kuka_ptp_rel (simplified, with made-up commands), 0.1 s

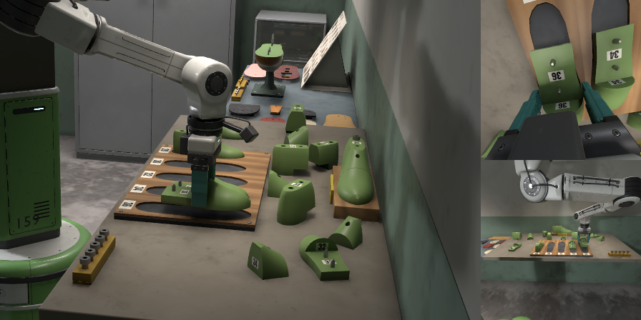R joints 50 89 -118 127 71 -69 -142, 743 19 53, 0 0 -100, -68 73 0, 72. Torso joints 473. Base. Camera 1842 -812 566, -73 61 -31, 63 78 5

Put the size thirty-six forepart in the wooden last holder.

GRIP(59.8)
